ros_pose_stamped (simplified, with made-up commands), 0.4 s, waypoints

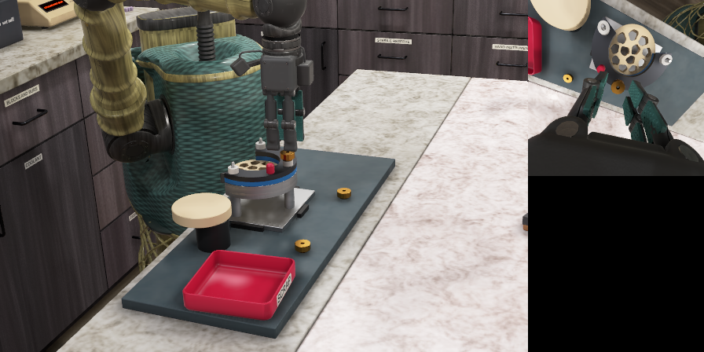R 786 -70 1185, 0 0 -100, -81 59 0, 38. Camera 2058 -536 1700, -87 29 -40, 34 94 -5
pose: {position: {x: 0.7864, y: -0.0696, z: 1.1849}, orientation: {x: -0.455, y: 0.891, z: -0.001, w: 0.001}}
gripper: {position: 0.0379}

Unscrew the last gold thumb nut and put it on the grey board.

pose: {position: {x: 0.7831, y: -0.0692, z: 1.1656}, orientation: {x: -0.396, y: 0.918, z: 0.000, w: 0.001}}
